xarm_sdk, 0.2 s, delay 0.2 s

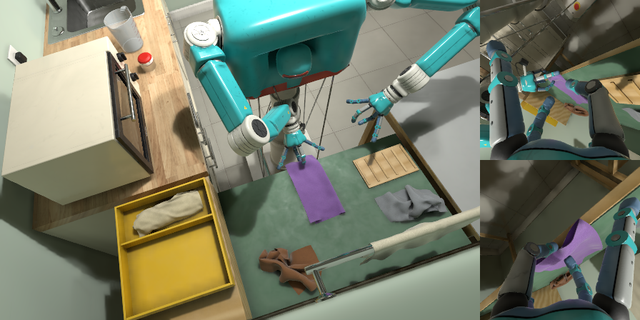R 301 -35 761, 66 8 -75, 74 8 66, 19, tips 0 -14 123, 95 0 110, 0 19 123, -92 0 112. L 263 189 863, 2 -70 -72, 0 72 -70, 28, tips 0 21 123, 91 0 113, 0 -21 123, -96 0 109. Base. Camera 774 -262 1773, -48 0 -88, 25 96 -14
right.set_servo_cartesian([300.7, -35.0, 761.0, 138.4, -0.4, 96.3])
right.set_gripper_position(127)
right.move_thumb(0.0, -13.6, 123.1)
right.move_index(95.1, 0.0, 109.6)
right.move_middle(0.0, 18.6, 122.9)
right.move_ring(-92.2, 0.0, 112.0)
left.set_servo_cartesian([262.6, 189.4, 863.4, -135.7, 1.1, -179.3])
left.set_gripper_position(192)
left.move_thumb(0.0, 20.7, 123.4)
left.move_index(91.5, 0.0, 112.6)
left.move_middle(0.0, -21.2, 123.0)
left.move_ring(-96.1, 0.0, 108.5)
base.move(0.0, 0.0, 0.0)

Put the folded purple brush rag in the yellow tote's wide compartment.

right.set_servo_cartesian([296.5, -35.8, 763.4, 138.4, -0.4, 96.3])
right.set_gripper_position(34)
right.move_thumb(0.0, -5.7, 123.2)
right.move_index(96.0, 0.0, 108.4)
right.move_middle(0.0, 11.6, 123.0)
right.move_ring(-96.1, 0.0, 108.2)
left.set_gripper_position(194)
left.move_index(95.7, 0.0, 108.7)
left.move_middle(0.0, -21.3, 122.7)
left.move_ring(-95.9, 0.0, 108.5)
base.move(-0.1, 0.0, 0.0)
